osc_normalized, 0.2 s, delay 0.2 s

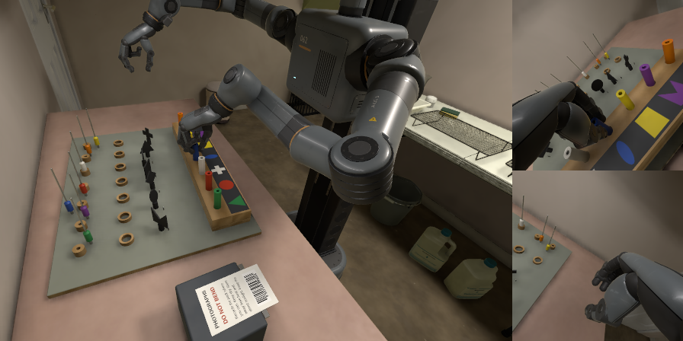R 558 -368 1021, 0 1 -100, 99 -10 0, 34, tips 16 21 123, 26 72 124, 6 73 125, -13 40 67. L 471 -6 911, 3 -2 -100, -96 28 -4, 7, tips 16 -34 124, 24 -57 126, 6 -57 124, -14 -43 56. Base. Camera 621 606 1315, -40 -69 -60, -90 43 10

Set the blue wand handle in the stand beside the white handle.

[0.000, 0.000, 0.000, 0.000, 0.000, 0.000, 0.27, 0.000, 0.000, 0.000, 0.000, 0.000, 0.000, 0.000, 0.000, 0.000, 0.000, 0.000, 0.000, 0.000, 0.000, 0.000, 0.000, 0.000, 0.000, 1.00, -0.020, 0.097, 0.051, 0.006, -0.064, 0.032, 0.000, -0.048, 0.025, 0.000, 0.000, 0.000, 0.000, 0.000, 0.000]
